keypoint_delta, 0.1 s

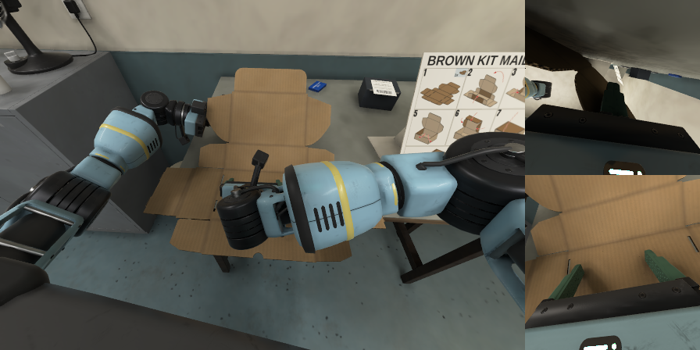R -20 395 310, 4 61 80, 100 0 -4, 109. L -95 349 498, 96 27 1, 0 -2 100, 0. Base. Head 11 49. Camera 1213, 0 76 65, 100 0 0

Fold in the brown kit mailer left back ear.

R501506500501504498501504498 L503478465499504493498503493 B500500500
